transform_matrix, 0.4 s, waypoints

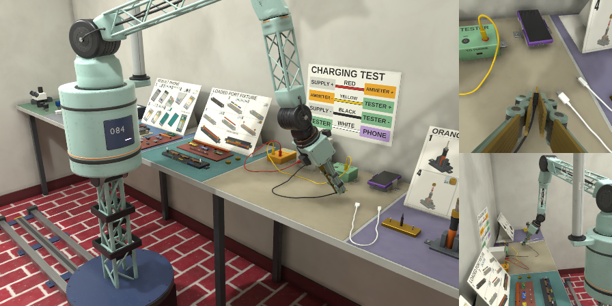R 825 468 54, 26 50 -83, 92 -40 5, 10. Base. Camera 1479 -757 670, -66 67 -34, 71 70 -1
matrix: 0.308 0.916 0.259 0.825 0.769 -0.400 0.499 0.468 0.560 0.045 -0.827 0.054; gripper: 0.010
base: 0.000 0.000 0.000

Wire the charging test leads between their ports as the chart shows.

matrix: -0.298 0.927 0.229 0.812 0.810 0.119 0.574 0.477 0.505 0.356 -0.786 0.103; gripper: 0.000
